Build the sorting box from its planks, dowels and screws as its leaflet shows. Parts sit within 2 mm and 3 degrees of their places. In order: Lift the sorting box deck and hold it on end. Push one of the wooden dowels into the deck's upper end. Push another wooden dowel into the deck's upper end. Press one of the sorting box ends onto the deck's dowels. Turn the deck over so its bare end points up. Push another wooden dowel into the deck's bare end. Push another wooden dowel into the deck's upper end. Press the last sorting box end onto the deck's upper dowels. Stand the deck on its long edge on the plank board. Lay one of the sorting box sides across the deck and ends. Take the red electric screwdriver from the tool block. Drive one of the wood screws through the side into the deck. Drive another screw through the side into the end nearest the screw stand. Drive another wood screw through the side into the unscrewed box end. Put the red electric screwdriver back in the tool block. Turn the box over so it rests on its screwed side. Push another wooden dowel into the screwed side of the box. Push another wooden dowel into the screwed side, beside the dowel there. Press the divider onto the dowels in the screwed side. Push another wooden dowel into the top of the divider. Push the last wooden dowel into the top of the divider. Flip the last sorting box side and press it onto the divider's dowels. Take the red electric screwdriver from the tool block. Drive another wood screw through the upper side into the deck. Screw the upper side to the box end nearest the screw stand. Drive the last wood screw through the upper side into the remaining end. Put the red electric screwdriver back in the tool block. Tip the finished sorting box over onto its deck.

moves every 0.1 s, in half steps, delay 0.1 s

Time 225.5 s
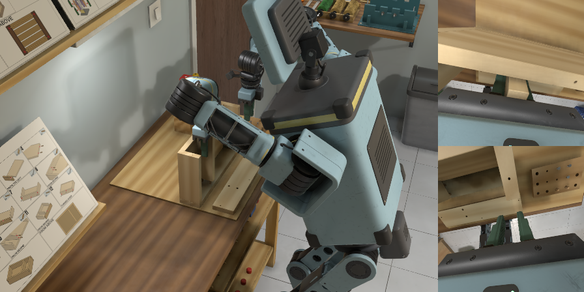C535 R528773677500600500538500592024e576709737 L491781636500600500540500592018e481691569

hold
L500526500
L500520500
L500512500
L501502501
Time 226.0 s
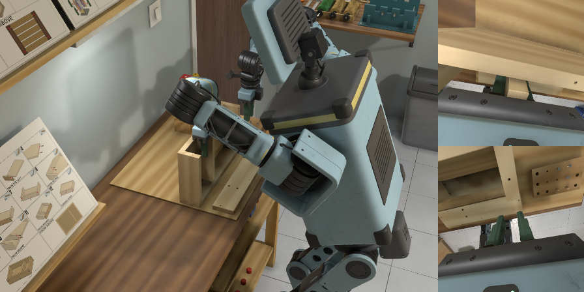C535 R528773677500600500538500592024e576709737 L490781636500600500539500592018e480691569

L503496500
L503492500
hold
hold
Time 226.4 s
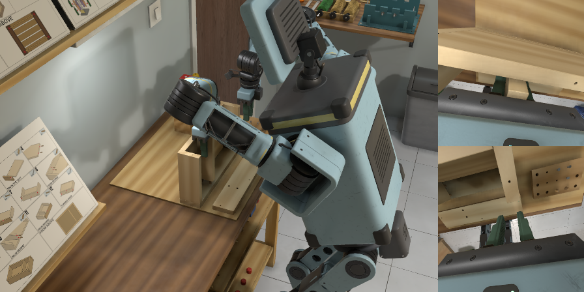C535 R527773677500600500538500592024e576709737 L490781636501600500539499592018e480691569

hold
hold
L501494501
R500500497499502499500 L501496501
R498494493494510497500 L500498500
